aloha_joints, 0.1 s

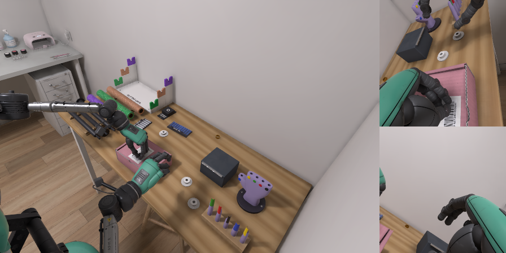R joints 21 59 -58 124 -50 -54 101, 498 -166 154, 78 6 -63, 62 4 78, 52, tips 15 13 124, 24 80 125, 6 80 125, -10 40 66, -21 39 59. L joints 58 28 -66 86 70 -56 -12, 509 -8 82, -7 -5 -100, -50 87 -1, 0, tips 17 -46 123, 24 -58 125, 5 -50 123, -10 -42 60, -21 -40 55. Torso joints 306. Base. Camera 182 -531 761, 59 47 -66, 66 -75 5
[1.006, 0.495, -1.155, 1.498, 1.229, -0.971, -0.202, 0.00, 0.017, -0.046, 0.123, 0.024, -0.058, 0.125, 0.005, -0.050, 0.123, -0.010, -0.042, 0.060, -0.021, -0.040, 0.055, 0.375, 1.026, -1.005, 2.161, -0.869, -0.950, 1.756, 0.54, 0.015, 0.013, 0.124, 0.024, 0.080, 0.125, 0.006, 0.080, 0.125, -0.010, 0.040, 0.066, -0.021, 0.039, 0.059, 0.306, 0.000, 0.000, 0.000]

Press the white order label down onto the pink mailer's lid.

[1.004, 0.493, -1.157, 1.492, 1.231, -0.971, -0.206, 0.00, 0.015, -0.046, 0.122, 0.024, -0.058, 0.125, 0.005, -0.052, 0.124, -0.010, -0.042, 0.060, -0.021, -0.040, 0.054, 0.375, 1.025, -1.004, 2.160, -0.868, -0.949, 1.755, 0.54, 0.015, 0.013, 0.124, 0.024, 0.080, 0.125, 0.006, 0.080, 0.125, -0.010, 0.040, 0.065, -0.021, 0.039, 0.059, 0.306, 0.000, 0.000, 0.000]
